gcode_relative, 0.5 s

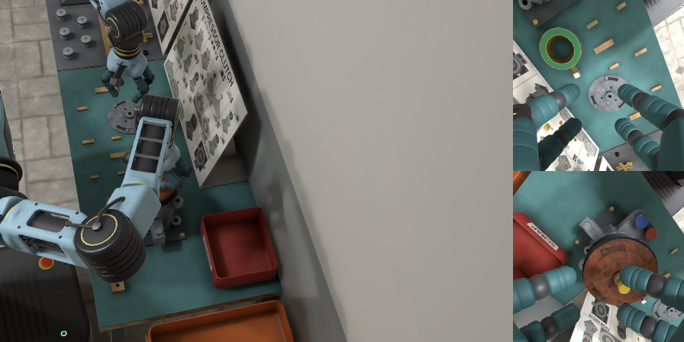R 396 -163 255, 0 -1 -100, -67 74 0, 31, tips 19 -24 109, 19 23 109, -19 23 109, -19 -23 109. L 405 104 232, 0 0 -100, -82 57 0, 32, tips 19 25 131, 19 -24 131, -19 -24 131, -19 24 131. Base. Camera 135 -960 1553, 30 48 -82, 93 -35 13

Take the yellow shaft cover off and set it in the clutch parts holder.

T1 G91 G1 X8.2 Y38.9 Z-9.1 A0.3 B0.1 C11.5 S31.9
T2 G91 G1 X0.0 Y0.3 Z0.0 A0.0 B0.0 C0.0 S32.7
